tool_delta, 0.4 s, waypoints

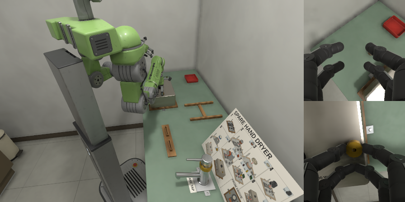R 8 679 1053, 0 100 0, -6 0 -100, 19, tips 18 -17 146, 18 18 146, -18 5 143, -18 -5 143. L -61 489 1403, 44 71 55, 79 0 -62, 34, tips 19 25 146, 18 -25 146, -18 -25 146, -18 25 147. Base. Camera 807, -5 58 82, 100 8 0

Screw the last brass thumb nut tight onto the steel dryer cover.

R506487500500500592485t500525488i500466482m500476485r500524485 L500500500500500500501i500500500m500500500r500501500 B500500500
